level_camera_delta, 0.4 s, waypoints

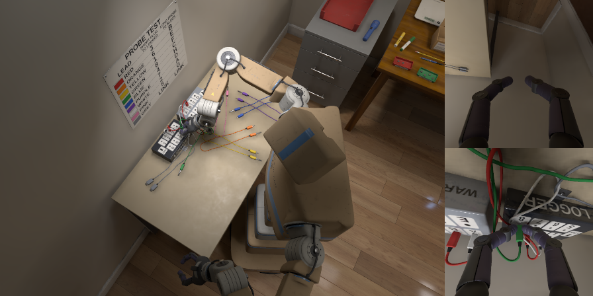R -209 1326 739, -58 79 21, -32 2 -95, 5, tips 0 -10 145, 0 12 146. L -166 1223 108, -66 73 15, -21 1 -98, 20, tips 0 18 146, 0 -18 147. Base. Camera 1389, -2 90 43, 100 2 0

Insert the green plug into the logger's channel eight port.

R501517500498500499495t500523488i500465479 L499501500500500500499t500500500i500500500 B500500500
